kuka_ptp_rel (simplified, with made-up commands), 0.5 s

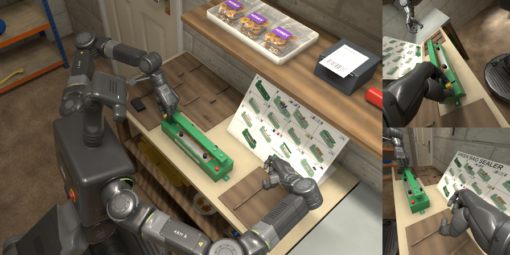R joints 118 64 -102 75 148 -75 -37, 526 -303 943, -28 44 -85, 64 75 18, 21, tips 16 22 106, 17 72 108, 6 43 74, -10 40 66, -22 39 59. L joints 118 63 -93 125 116 -60 -19, 385 139 904, -4 -1 -100, -19 98 -1, 5, tips 17 -32 124, 17 -59 125, 7 -45 63, -10 -43 55, -22 -42 51. Torso joints 154. Base. Camera -14 -746 2000, 32 55 -77, 86 -51 0

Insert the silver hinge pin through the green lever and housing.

R: PTP_REL {A1 0.03, A2 0.04, A3 0.01, A4 0.07, A5 -0.02, A6 0.01, A7 0.03}
R: GRIP(20.4)
L: PTP_REL {A1 0.01, A2 0.03, A3 0.01, A4 0.05, A5 0.00, A6 0.00, A7 0.02}
L: GRIP(6.7)
L: SET_thumb({thumb_x -0.9, thumb_y 18.5, thumb_z 6.1})
L: SET_index({index_x -1.4, index_y -16.7, index_z 6.3})
